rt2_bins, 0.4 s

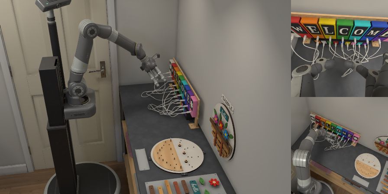R 637 163 1092, 59 0 -81, 0 -100 0, 21, tips 0 -23 157, 30 124 157, 0 21 160, -30 124 157. Base. Camera 215 -1890 2144, 13 85 -50, 99 -16 -1

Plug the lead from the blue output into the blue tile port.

1 128 128 128 128 128 128 219 128 128 128 128 128 128 128 128 128 128 128 128 128 128 128
